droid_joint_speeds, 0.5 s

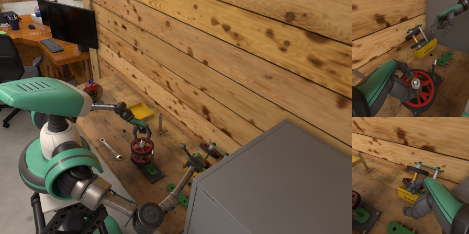R joints 64 50 -65 86 90 -47 19, 576 -147 198, -15 48 -86, 96 27 -1, 44, tips 15 17 124, 24 76 126, 6 76 125, -10 40 66, -21 39 59. L joints 20 58 -28 122 63 -55 36, 434 137 181, -11 -45 -89, -97 25 0, 40, tips 15 -19 125, 24 -73 125, 7 -75 125, -10 -41 62, -21 -40 56. Torso joints 316. Base. Camera 6 -877 1218, 42 67 -62, 87 -49 7

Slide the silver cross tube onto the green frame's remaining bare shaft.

[0.00, 0.00, 0.00, 0.00, 0.00, 0.00, 0.00, 0.54, 0.000, 0.000, 0.000, 0.000, 0.000, 0.000, 0.000, 0.000, 0.000, 0.000, 0.000, 0.000, 0.000, 0.000, 0.000, 0.33, -0.04, 0.02, -0.33, -0.05, -0.24, 0.01, 0.59, 0.000, 0.006, 0.000, 0.000, -0.008, 0.000, -0.002, -0.006, 0.001, 0.000, 0.000, 0.003, 0.001, 0.001, 0.002, 0.000, 0.000, 0.000, 0.000]
